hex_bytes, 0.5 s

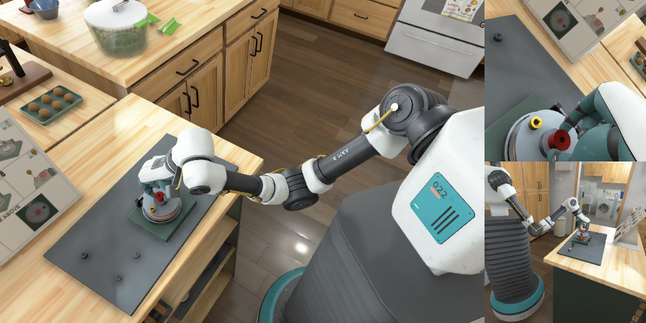R -173 701 453, 0 100 0, -98 0 20, 12, tips 16 28 124, 15 65 126, 7 45 70, -10 42 62, -22 40 56. Camera 798, 4 77 63, 100 -6 0

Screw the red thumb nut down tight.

801800800800800800F277148637F58D67977F6800800800800800800800800800
